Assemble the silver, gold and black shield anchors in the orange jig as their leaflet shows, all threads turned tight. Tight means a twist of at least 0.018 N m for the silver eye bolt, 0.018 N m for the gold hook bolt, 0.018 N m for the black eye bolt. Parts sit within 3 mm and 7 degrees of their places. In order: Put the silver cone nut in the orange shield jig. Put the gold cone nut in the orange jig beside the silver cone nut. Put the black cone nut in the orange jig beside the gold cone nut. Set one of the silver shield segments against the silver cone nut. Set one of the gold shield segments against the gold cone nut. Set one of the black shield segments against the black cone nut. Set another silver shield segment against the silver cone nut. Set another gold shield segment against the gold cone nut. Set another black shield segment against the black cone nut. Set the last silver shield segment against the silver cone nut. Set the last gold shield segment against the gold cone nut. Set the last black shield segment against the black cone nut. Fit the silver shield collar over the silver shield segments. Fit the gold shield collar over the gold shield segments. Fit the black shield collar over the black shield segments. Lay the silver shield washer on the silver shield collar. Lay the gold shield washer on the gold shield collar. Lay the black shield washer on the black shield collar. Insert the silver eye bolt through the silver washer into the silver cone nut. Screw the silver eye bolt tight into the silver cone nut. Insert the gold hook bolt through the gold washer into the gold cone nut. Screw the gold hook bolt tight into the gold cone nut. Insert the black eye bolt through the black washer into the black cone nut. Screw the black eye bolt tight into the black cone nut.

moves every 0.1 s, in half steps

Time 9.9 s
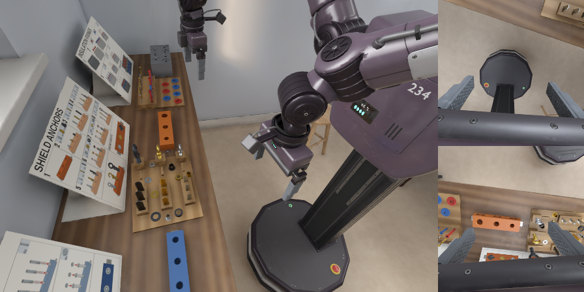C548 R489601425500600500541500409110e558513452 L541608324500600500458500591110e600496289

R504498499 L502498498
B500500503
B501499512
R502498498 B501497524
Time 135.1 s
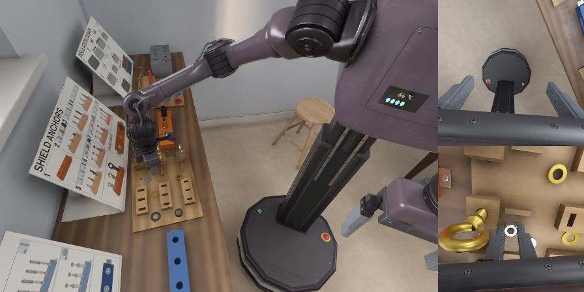C548 R453677374500600500545500411018e512584413 L574588279500600500408500539110e641476293

R504448503
R502432502e487468516
R501422506e478446523
R504416513e477430529
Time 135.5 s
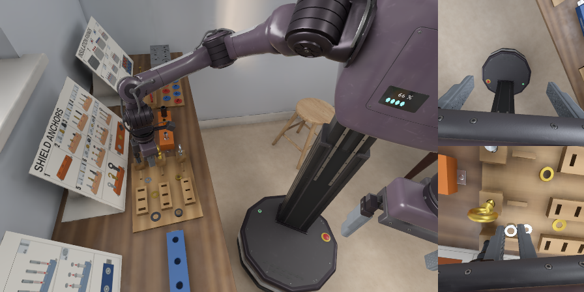C548 R452663375499600500545500411018e511576417 L574588279500600500408500539110e641476293

R508420526e489430533
R510432540e501440533
R513454561e514444537
R516478579e522444538
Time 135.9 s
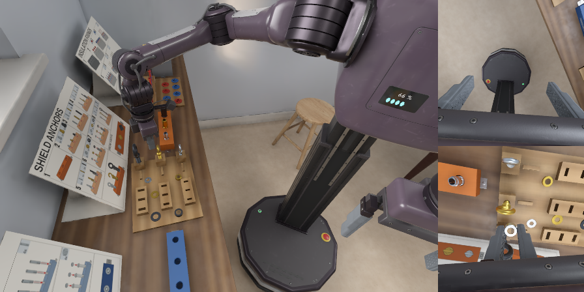C548 R454649383500600500545500411018e512562426 L574588279500600500408500539110e641476293

R516502588e523442534
R516522588e516446525
R515534583
R514542579
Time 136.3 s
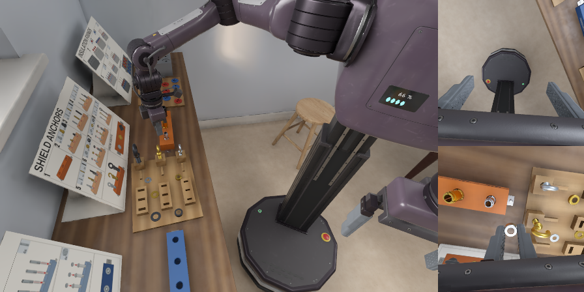C548 R457653402500600500545500411018e517552432 L574588279500600500408500539110e641476293

R512544563
R510540542
R507530521
R503516507
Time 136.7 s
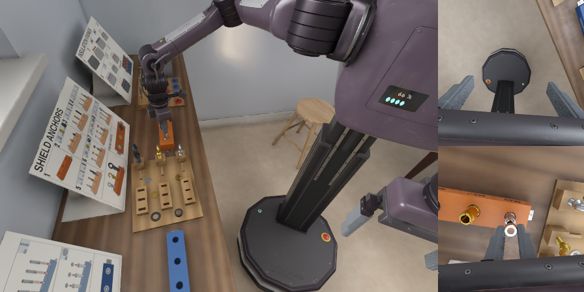C548 R459662412500600500545500411018e519554433 L574588279500600500408500539110e641476293

hold
R502500500
hold
hold
hold
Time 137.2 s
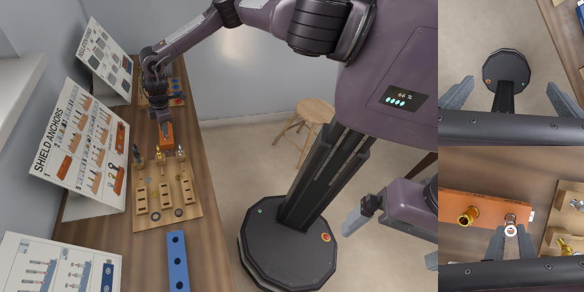C548 R459663412500600500545500411018e519554433 L574588279500600500408500539110e641476293

hold
R504498503
R504500503500498500500
R504502503
R502506502
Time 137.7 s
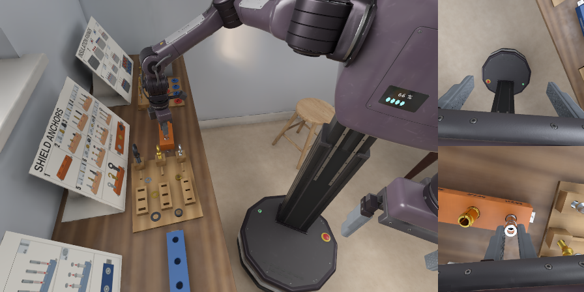C548 R459663412500600500546500411018e518554433 L574588279500600500408500539110e641476293

R502510500
R502512500
R502512500
hold
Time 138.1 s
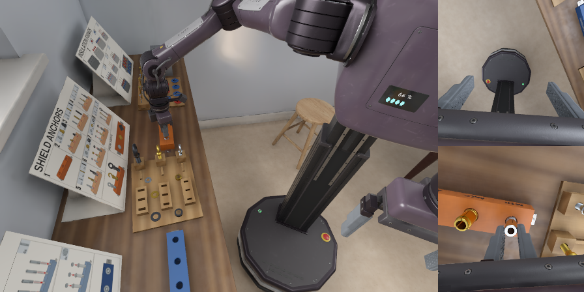C548 R459666412500600500546500411018e518555432 L574588279500600500408500539110e641476293

R502502500
hold
hold
hold
R504500501500500500511
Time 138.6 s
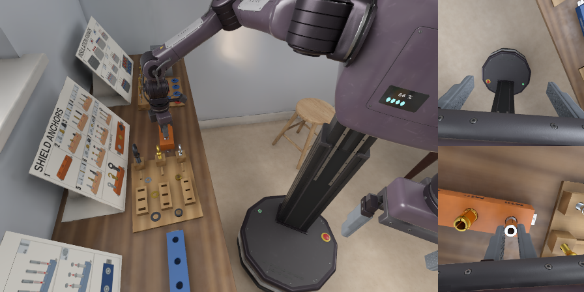C548 R458666412500600500546500411018e517555432 L574588279500600500408500539110e641476293

hold
hold
hold
hold
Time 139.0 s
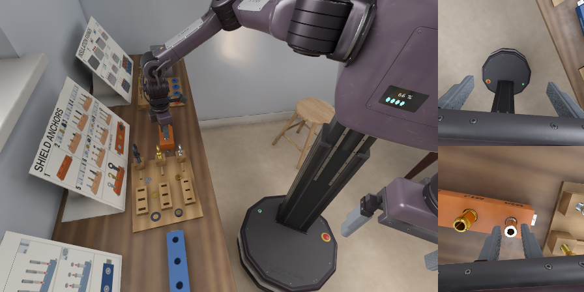C548 R459667412500600500546500411029e517556432 L574588279500600500408500539110e641476293

hold
hold
R502494500
R502488500
R505476495500494500500
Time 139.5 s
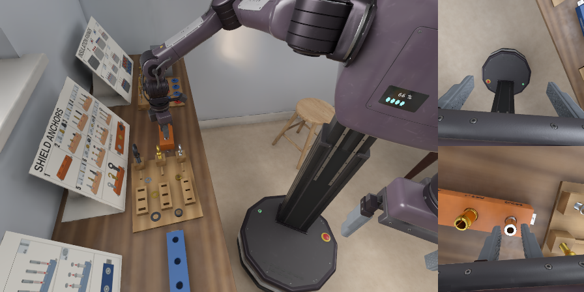C548 R459665412500600500547500412029e518555432 L574588279500600500408500539110e641476293

R511466483500484500506
R518460460500466500500e501482504
R528458442500450500500e501480504
R532460428500438500500e496476501
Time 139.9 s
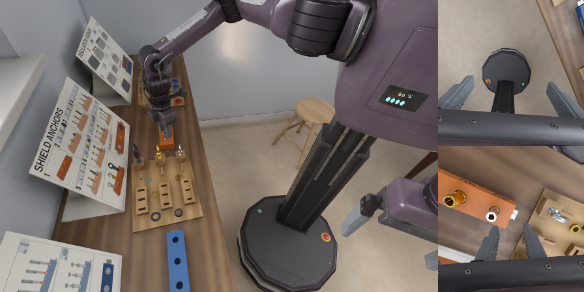C548 R463657402500600500570500429035e519551434 L574588279500600500408500539110e641476293

R535464420500432500500
R533474418500432500500
R533490420500432500500
R532514424500436500500e462500474
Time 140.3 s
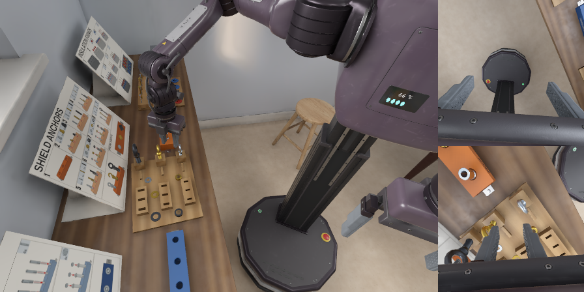C548 R469653386500600500595500468035e514545432 L574588279500600500408500539110e641476293

R531538430500442500500
R526556437498446500500
R523564445500452500500
R519558456500464500500e435492435
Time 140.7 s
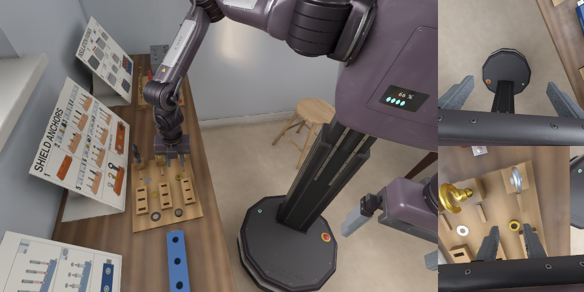C548 R475666371500600501599500513035e503546422 L574588279500600500408500539110e641475293

R515546472498476500500e445484439
R510528489498488500500e466488458
R507510497e485496479
R504500501
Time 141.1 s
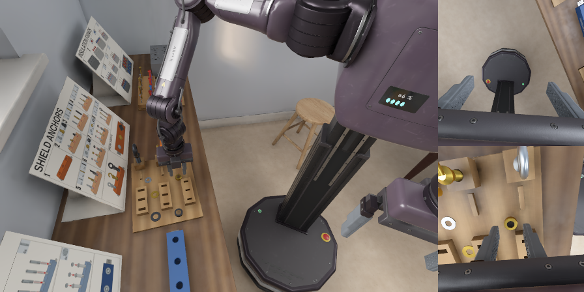C548 R476671368500600500598500521035e495544413 L574588279500600500408500539110e641476293

R502498502500500502500
hold
hold
R502504500
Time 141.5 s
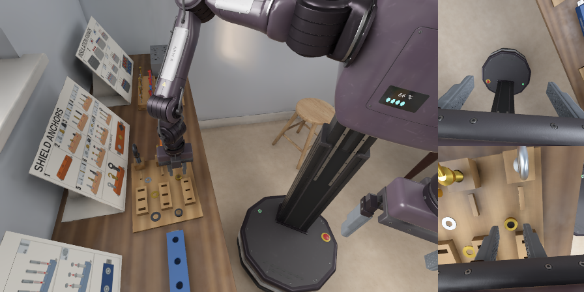C548 R476672368500600500598500521035e495544413 L574588279500600500408500539110e641476293

R500508500e485496479
R500516500e479496468
R502524498e476498462
R502522500e479500466
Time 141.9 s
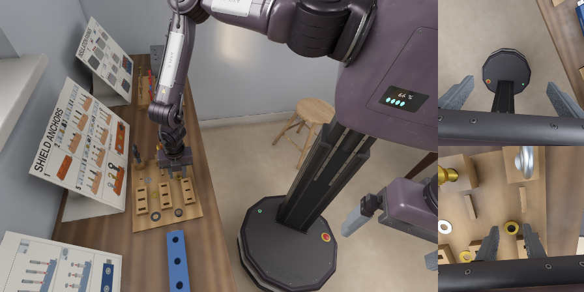C548 R476676368500600500598500521035e491543407 L574588279500600500408500539110e641476293

R502516500e484500473
R502510500
hold
hold
R504498503500500500465
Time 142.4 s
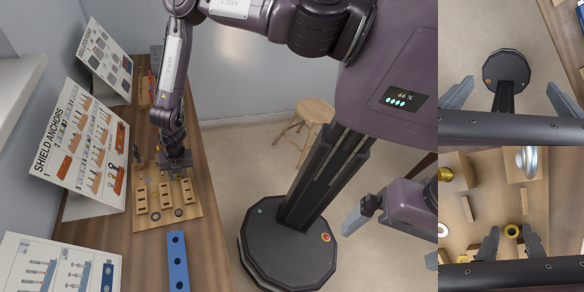C548 R476678368500600500598500521035e489543404 L574588279500600500408500539110e641476293

hold
hold
hold
R502498500
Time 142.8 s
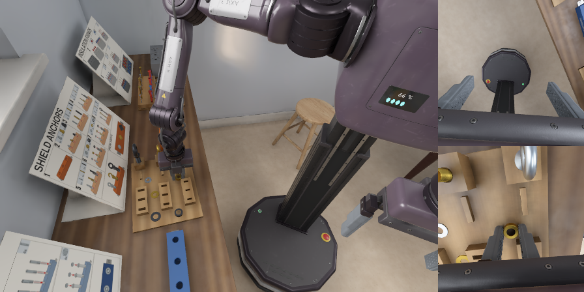C548 R476678368500600500598500521023e489543404 L574588279500600500408500539110e641476293

hold
hold
R502494500
R502488502
R500472510e509486518 Le496502499
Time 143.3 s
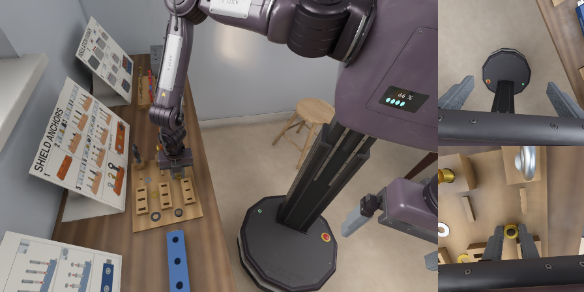C548 R476677368500600500598500521023e490543405 L574588279500600500408500539110e641476293

R497454520e521476534
R492434537e535466550
R485422544
R483426558
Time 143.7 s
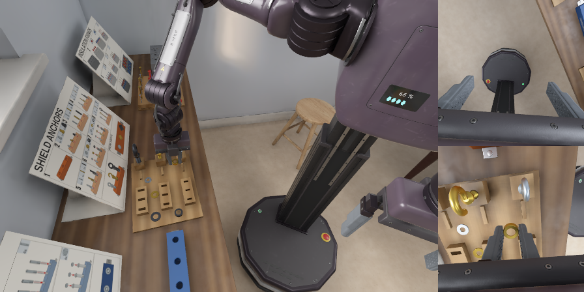C548 R474664375500600500598500521023e497536416 L574588279500600500408500539110e640475293

R481436566
R477458579
R472480589
R468496596
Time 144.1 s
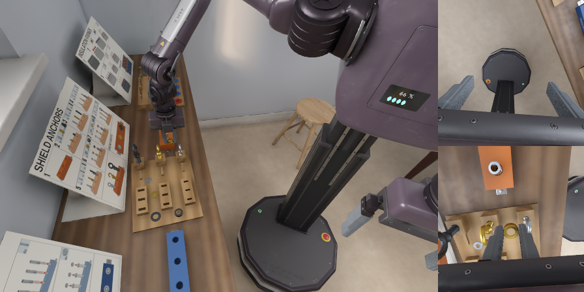C548 R467655394500600500598500521023e506529424 L574588279500600500408500539110e640475293

R470502601
R472506601e507500505
R470506599e502508502
R471508595
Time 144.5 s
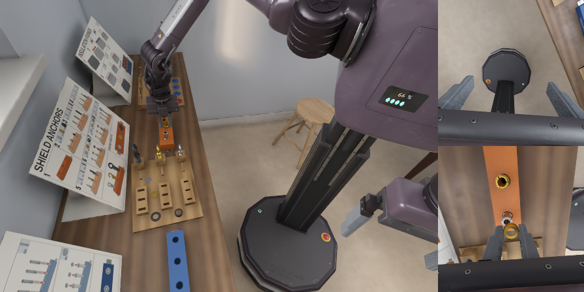C548 R460656416500600500598500521023e508528426 L574588279500600500408500539110e641476293

R474510589
R479514570
R487516546
R494512525
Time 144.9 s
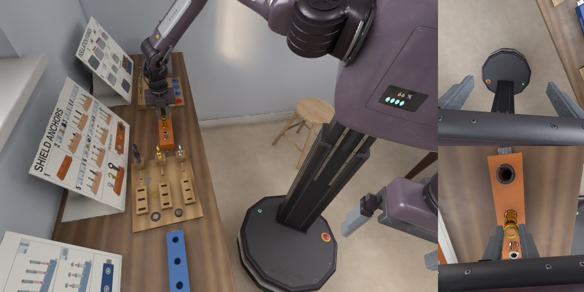C548 R456660429500600500598500521023e506531424 L574588279500600500408500539110e641476293

R499506508
hold
hold
hold
R504500503
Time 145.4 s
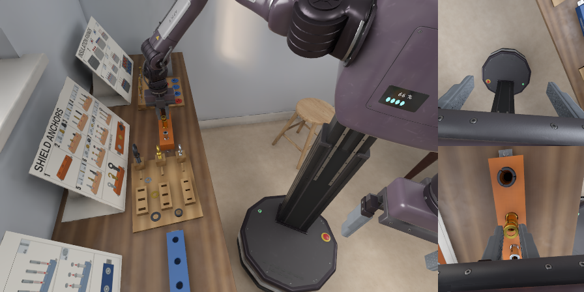C548 R455661430500600500598500521023e505532424 L574588279500600500408500539110e641476293

hold
R504502501
R504506501
R504510501
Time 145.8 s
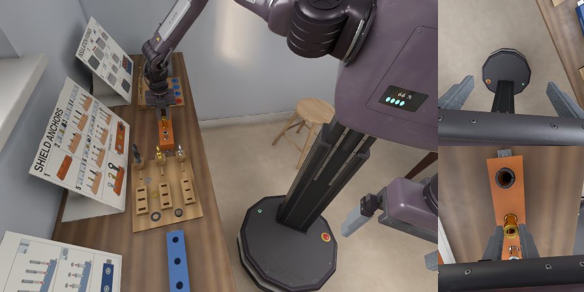C548 R456662430500600500598500520023e505533424 L574588279500600500408500539110e641476293

R502514500
R502510500
R502504500
hold
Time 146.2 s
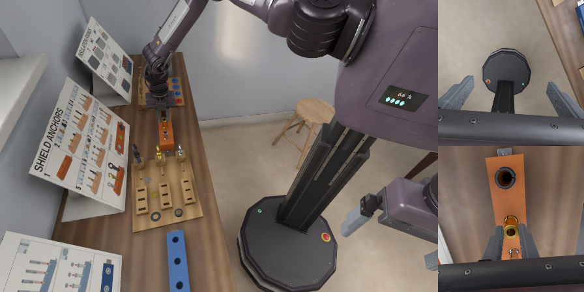C548 R456664430500600500598500520023e504535423 L574588279500600500408500539110e641476293

R504500501
hold
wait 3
R502500500500500500510
hold
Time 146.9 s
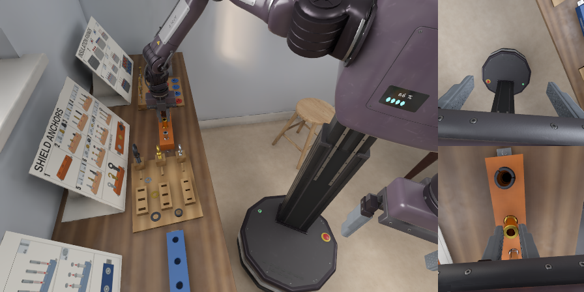C548 R456664430500600500598500520023e504535423 L574588279500600500408500539110e641476293

hold
hold
hold
hold
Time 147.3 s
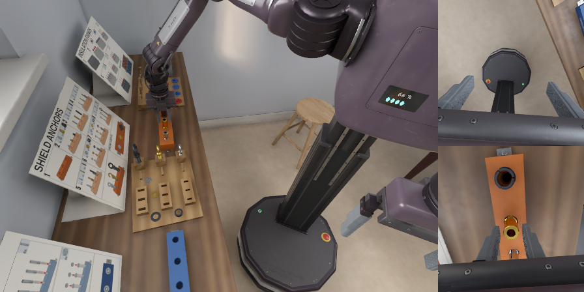C548 R456665430500600500598500520033e504535423 L574588279500600500408500539110e641476293

R504494501
R504490501
R505482493500500500507
R509472481
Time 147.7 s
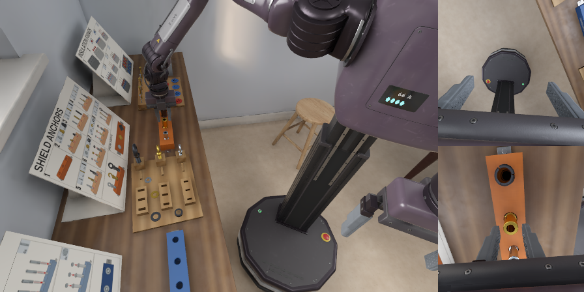C548 R456662428500600500598500520033e505533423 L574588279500600500408500539110e641476293

R513466459
R519466434
R526470413e513486508
R528472401
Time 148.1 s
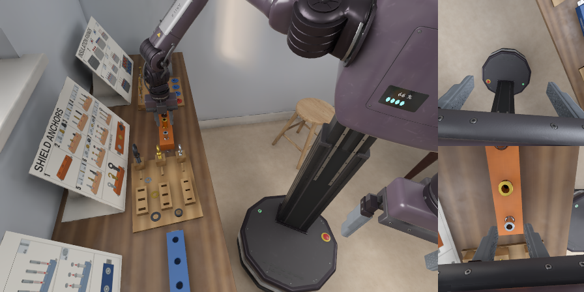C548 R460655413500600500598500521040e508528425 L574588279500600500408500539110e641476293

R529476397
R529480397
R529486395
R529494395
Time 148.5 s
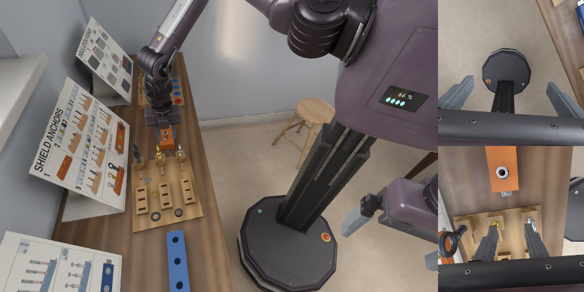C548 R465652393500600500598500521040e507528424 L574588279500600500408500539110e641476293

R529504395e468526475
R529516397e459534465
R528526399e453536454
R528532401
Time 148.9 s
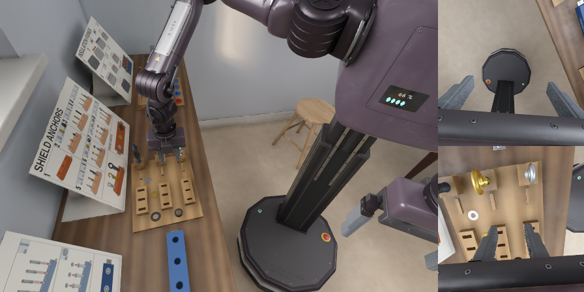C548 R472656367500600500598500521040e498534417 L574588279500600500408500539110e641476293

R530536401
R528536401
R528536403
R527534405
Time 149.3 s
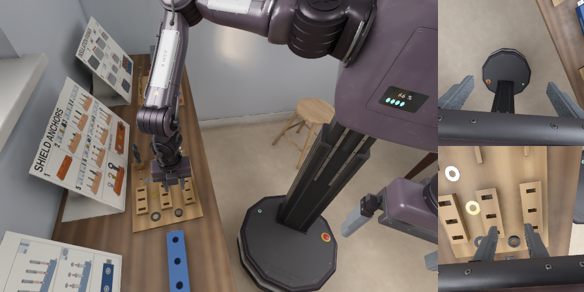C548 R477664348500600500598500521040e488542400 L574588279500600500408500539110e641476293

R523534419
R518532440
R512526465
R506514487
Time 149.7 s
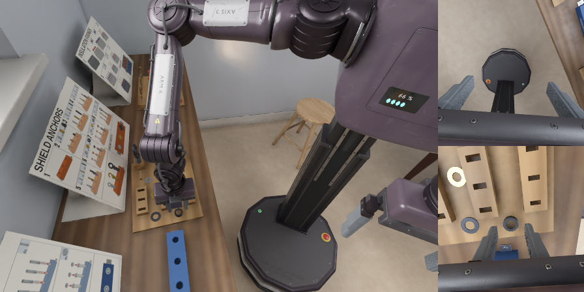C548 R481671334500600501598500521040e483548387 L574588279500600500408500539110e641476293

R504504499
hold
R502498500
hold
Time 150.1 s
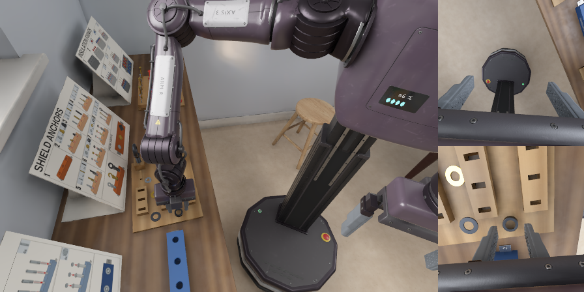C548 R481672334500600500598500521040e483548386 L574588279500600500408500539110e641476293

hold
R502502500
R502508500
R500518500
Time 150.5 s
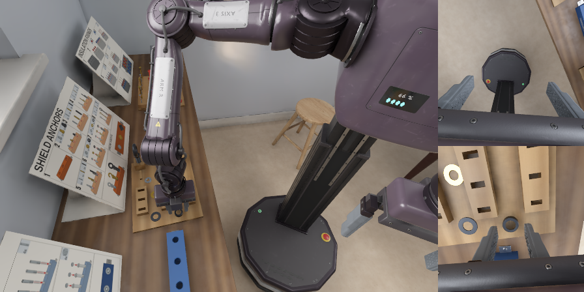C548 R481673333500600500598500521040e483549385 L574588279500600500408500539110e641476293

R500524500
R502522500
R502516502
R504508501
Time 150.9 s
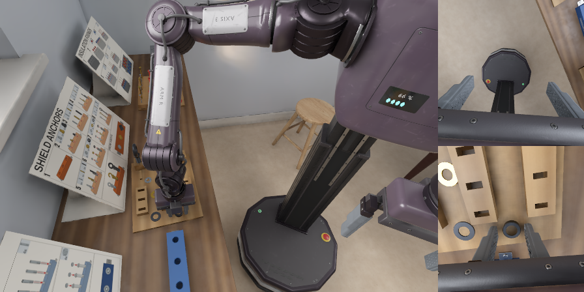C548 R480678333500600500598500521040e483551382 L574588279500600500408500539110e641476293

R504504503
hold
hold
R502498500500498500460
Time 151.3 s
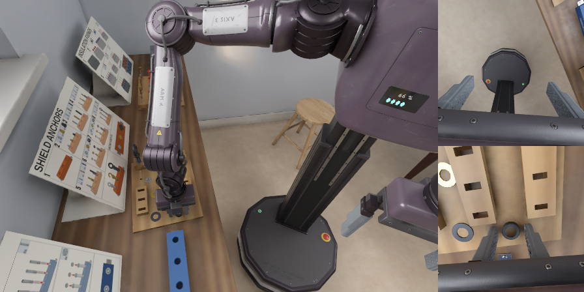C548 R481679333500600500598500521040e483551382 L574588279500600500408500539110e641476293

hold
hold
hold
hold
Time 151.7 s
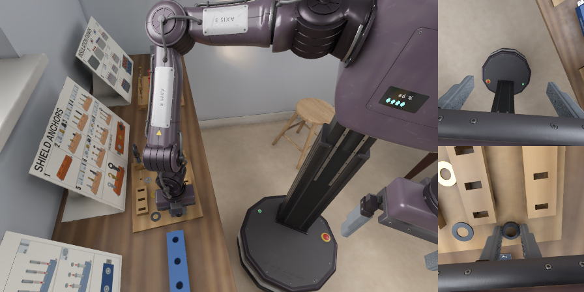C548 R481679333500600500598500521027e483552382 L574588279500600500408500539110e641476293

hold
hold
R502494502
R502486502
R501472504
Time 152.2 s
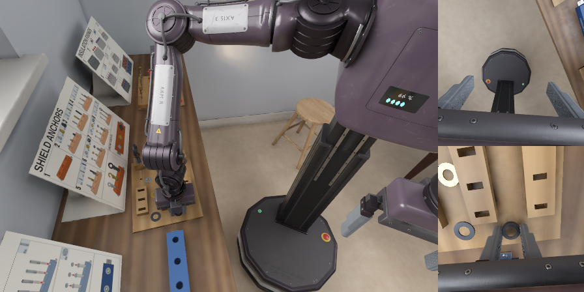C548 R480677334500600500598500521027e483551383 L574588279500600500408500539110e641476293

R500458510
R495452532
R489454555
R483464580
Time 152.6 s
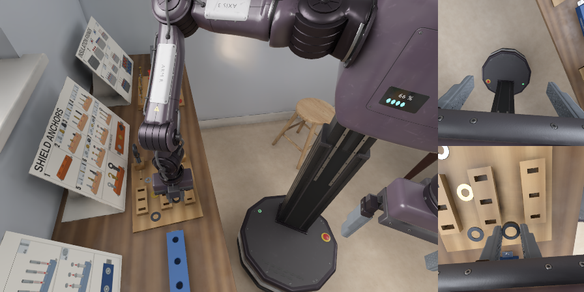C548 R478667342500600500598500521027e485545393 L574588279500600500408500539110e641476293

R479472594
R478476602e531470572
R475478603e539472571
R478478602e541472563
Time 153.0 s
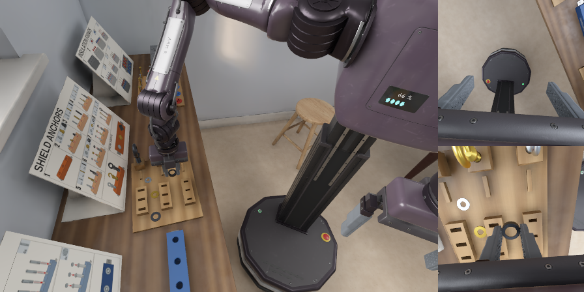C548 R473662364500600500598500521027e492538409 L574588279500600500408500539110e641476293

R478478602e537470548
R477480604e536470542
R475482605
R475486603
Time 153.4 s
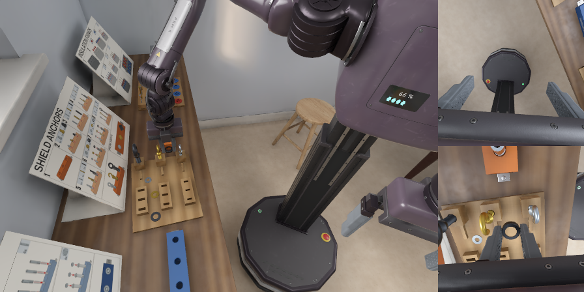C548 R467658387500600500598500521027e501531419 L574588279500600500408500539110e641475293

R477492604
R477492606
R475494605
R477494606e513496510
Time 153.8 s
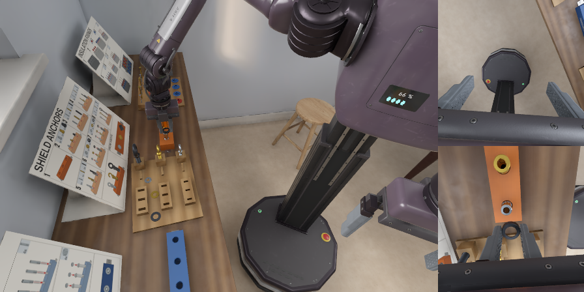C548 R461657410500600500598500522027e505527423 L574588279500600500408500539110e641475293

R477494604e507506507
R477494604
R475494605
R476496601
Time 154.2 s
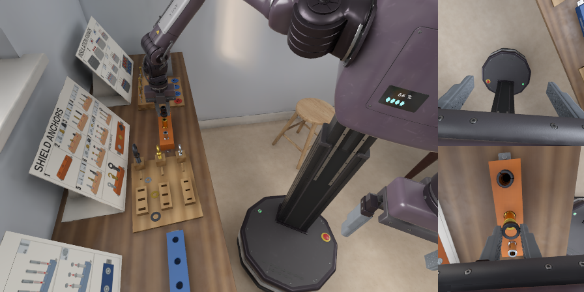C548 R455657433501600500598499521027e506528424 L574588279500600500408500539110e641476293

R479498594
R484504574
R490510551
R496508526
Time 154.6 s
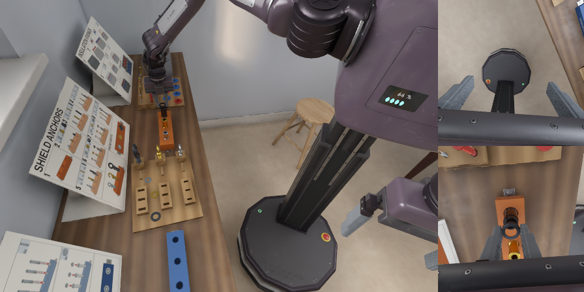C548 R452658447501600500598500521027e503534422 L574588279500600500408500539110e641476293

R500504510
hold
hold
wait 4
R504498501
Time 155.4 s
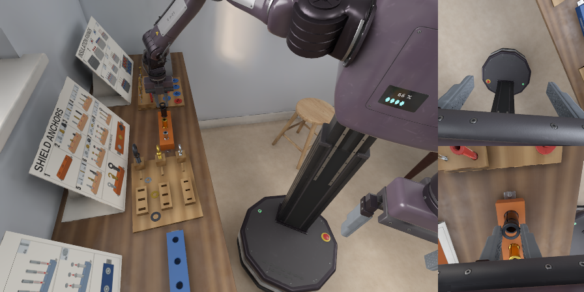C548 R451659448500600500598500521027e503535422 L574588279500600500408500539110e641476293

R504500501
R504502501
R504504501
R502508500
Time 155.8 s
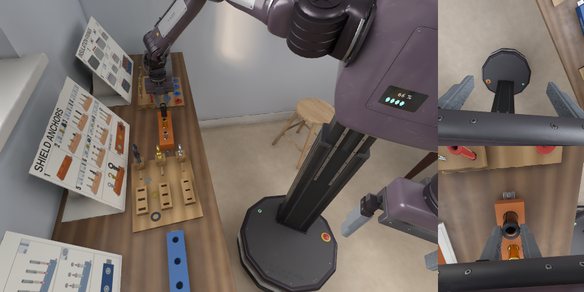C548 R452660448500600500598500521027e503536422 L574588279500600500408500539110e641476293

R500510500e505524509
R502510500e512532514
R506508501e509524509
R506504501e501514504
